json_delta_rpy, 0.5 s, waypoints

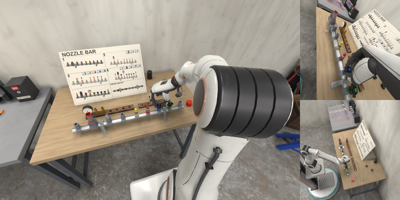R 523 -71 115, 0 0 -100, 65 76 0, 21, tips 20 43 176, 34 85 178, 9 86 177, -14 61 79, -31 59 72. Base. Camera 20 133 681, 69 -20 -70, -28 -96 0

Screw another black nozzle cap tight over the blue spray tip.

{"arm": {"position": {"x": 0.2, "y": 1.3, "z": -2.4}, "rotation": {"roll": -0.4, "pitch": 0.2, "yaw": -34.8}, "grip": 0.04, "thumb": {"thumb_x": 5.9, "thumb_y": 44.0, "thumb_z": -19.0}, "index": {"index_x": -4.1, "index_y": -22.2, "index_z": -9.0}, "middle": {"middle_x": -0.9, "middle_y": -21.2, "middle_z": -10.1}, "ring": {"ring_x": 0.2, "ring_y": -0.2, "ring_z": -0.3}, "little": {"little_x": 1.0, "little_y": 0.0, "little_z": 1.0}}}
